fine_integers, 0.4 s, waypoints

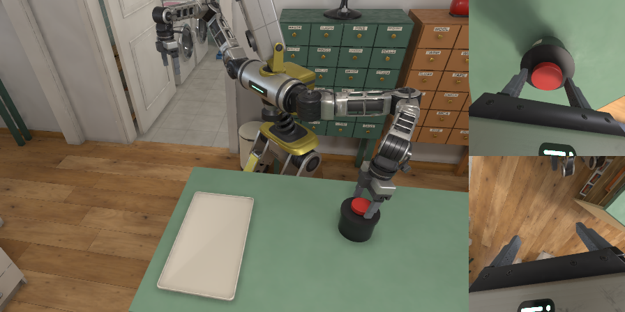R 319 -339 307, 0 0 -100, 0 100 0, 110. L 137 555 117, 15 -9 -98, 49 87 0, 74. Base. Camera 785 892 816, -41 -67 -62, -83 55 -4
31924,-33884,30720,-16,31415,0,11000,13703,55477,11674,7483,28771,-689,7391,0,0,0

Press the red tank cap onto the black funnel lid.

31925,-33870,30707,-19,31418,-6,11000,13350,55115,14976,7484,28774,-700,7791,-16,0,2
